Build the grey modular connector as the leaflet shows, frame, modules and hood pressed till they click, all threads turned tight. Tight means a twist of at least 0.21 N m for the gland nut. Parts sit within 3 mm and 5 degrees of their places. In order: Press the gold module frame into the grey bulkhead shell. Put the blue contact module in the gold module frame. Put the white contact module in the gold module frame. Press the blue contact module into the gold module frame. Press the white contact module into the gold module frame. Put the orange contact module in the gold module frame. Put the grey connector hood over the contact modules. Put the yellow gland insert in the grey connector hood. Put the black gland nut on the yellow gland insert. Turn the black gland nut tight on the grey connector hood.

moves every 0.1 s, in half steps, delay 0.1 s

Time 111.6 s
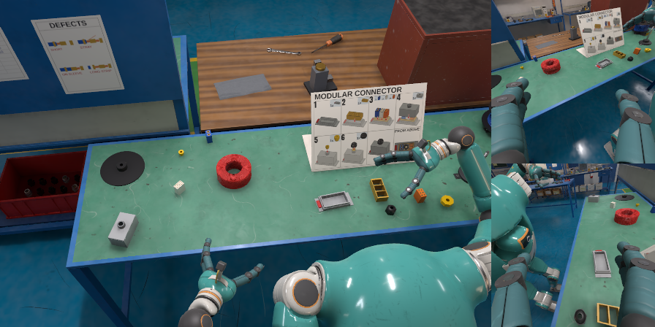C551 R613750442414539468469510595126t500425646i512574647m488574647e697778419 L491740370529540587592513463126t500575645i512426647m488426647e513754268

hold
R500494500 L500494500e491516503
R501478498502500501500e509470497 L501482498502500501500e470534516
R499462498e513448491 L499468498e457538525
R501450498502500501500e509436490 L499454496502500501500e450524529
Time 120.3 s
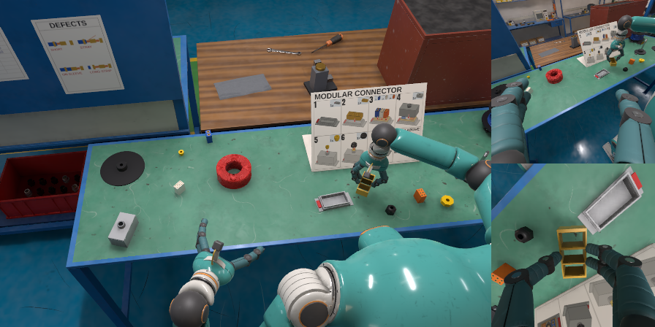C551 R602781460500600500413500550034t500474645i512526646m488526646e669732428 L491715370529540587592514463126t500575645i512426647m488426647e483758288

R457496489500536500500
R457498489499536502500
R457500489499536502500
R457502489500536500500
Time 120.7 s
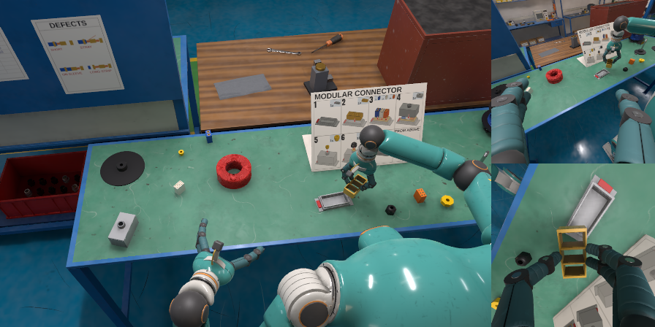C551 R594780458500600500428500569034t500474645i512526646m488526646e661733429 L491715370529540587592514463126t500575645i512426647m488426647e483758288

R459504490500538500500
R461506491500536500500
R463510491500536500500
R471514492502532501500
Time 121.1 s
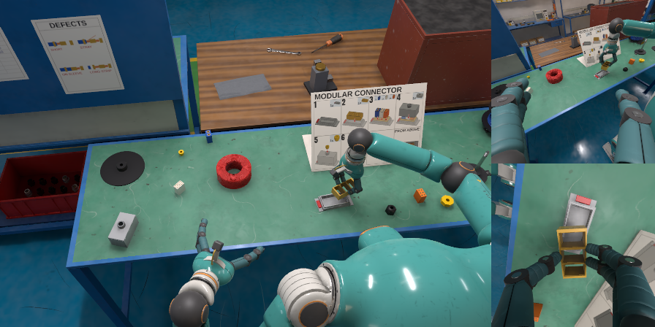C551 R584782455500600500453500588034t500474645i512526646m488526646e653735429 L491715370529540587592514463126t500575645i512426647m488426647e483758288

R477518493501528502500
R487518496499522502500
R492518498500516500500
R496514499500510500500
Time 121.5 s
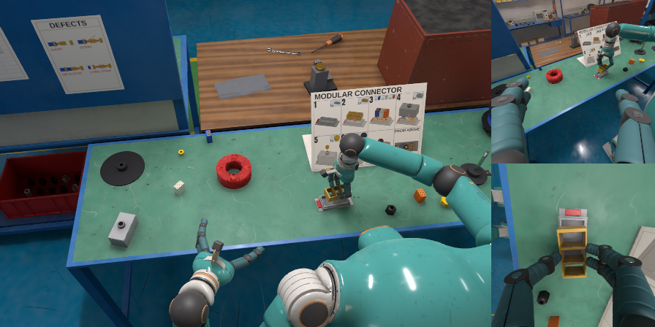C551 R579785454500600500472499596034t500474645i512526646m488526646e648738428 L491715370529540587592514463126t500575645i512426647m488426647e483758288

hold
R500502500500502500500
hold
R500500500
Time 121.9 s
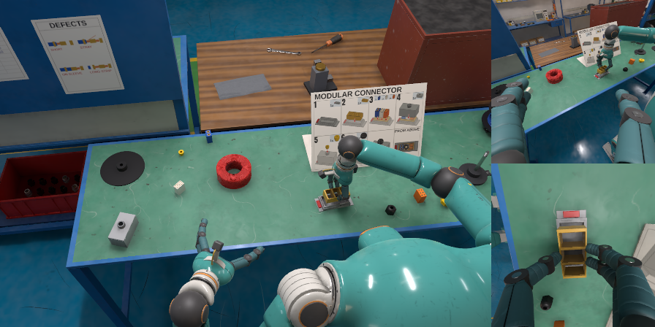C551 R578787454500600501477499597034t500474645i512526646m488526646e647739427 L491715370529540587592514463126t500575645i512426647m488426647e483758288

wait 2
R498506499498502499500
R496514499499502498500
R497514497
R498510499
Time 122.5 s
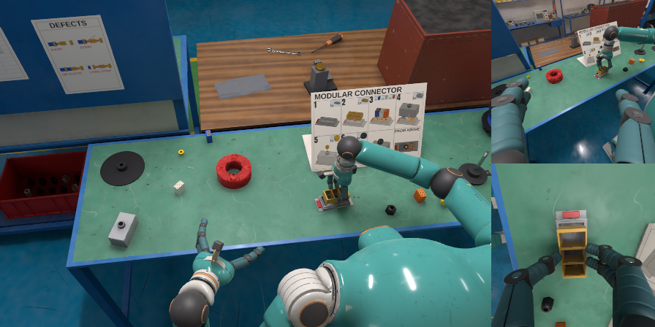C551 R578789454501600500478500598034t500474645i512526646m488526646e647740427 L491715370529540587592514463126t500575645i512426647m488426647e483758288

R500510500500502500500
R500512500
R500512500500500500500
R500510500
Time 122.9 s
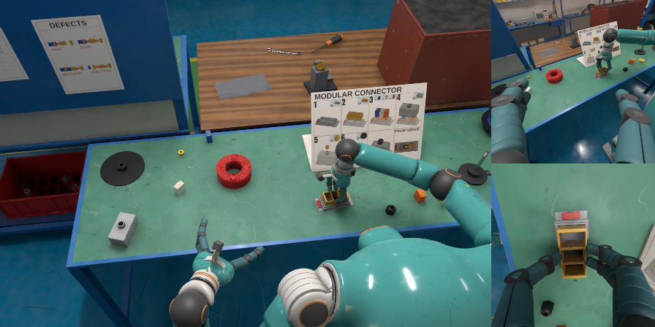C551 R578791454501600500479500598034t500474645i512526646m488526646e646741427 L491715370529540587592514463126t500575645i512426647m488426647e483758288

hold
hold
hold
R500504500t500529488i500476492m500476492
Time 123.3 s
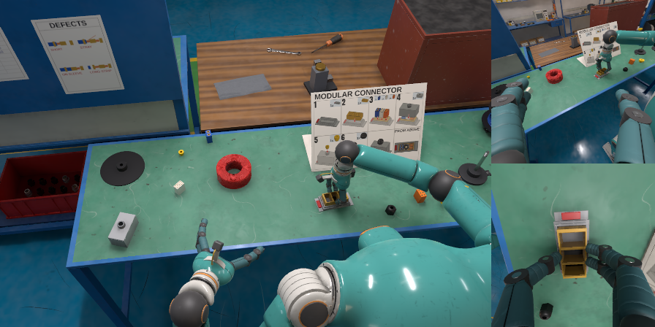C551 R578793454501600500479500598034t500474645i512526646m488526646e646741426 L491715370529540587592514463126t500575645i512426647m488426647e483758288

R500510500t500523491i500481494m500481494
Rt500508498i500494499m500494499
Rt500499500i500501500m500501500
R500498500t500498500i500502500m500502500
